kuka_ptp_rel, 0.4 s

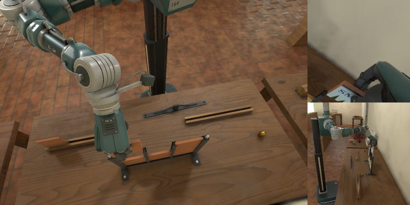R joints 56 89 -56 112 61 -64 47, 497 -425 337, 2 -3 -100, 95 -31 3, 4, tips 15 35 124, 25 54 126, 7 55 125, -11 43 56, -22 42 51. Torso joints 790. Base. Camera 639 -394 775, -45 21 -87, 48 88 -3

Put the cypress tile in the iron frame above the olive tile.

PTP_REL {A1 -0.75, A2 -0.51, A3 -0.52, A4 0.52, A5 -2.30, A6 -1.02, A7 3.40}
GRIP(0.0)
